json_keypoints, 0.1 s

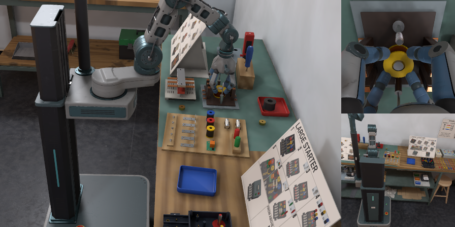R 551 91 54, -1 0 -100, -68 73 1, 46, tips 0 -32 157, 33 0 157, 0 33 158, -32 0 157. Base. Camera 216 -1570 1017, 6 83 -55, 100 -3 6
{"arm": {"points": [552.0, 90.6, 174.4, 573.6, 66.9, 54.1, 528.8, 115.1, 54.6], "thumb": [0.0, -31.9, 157.5], "index": [33.0, 0.0, 157.3], "middle": [0.0, 33.0, 157.6], "ring": [-32.0, 0.0, 157.2]}, "base": [0.0, 0.0, 0.000]}

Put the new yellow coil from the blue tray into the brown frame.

{"arm": {"points": [551.8, 90.7, 174.2, 574.0, 66.3, 53.9, 527.8, 116.0, 54.5], "thumb": [0.0, -33.8, 157.5], "index": [35.0, 0.0, 157.3], "middle": [0.0, 35.0, 157.6], "ring": [-34.0, 0.0, 157.2]}, "base": [0.1, 0.0, 0.000]}
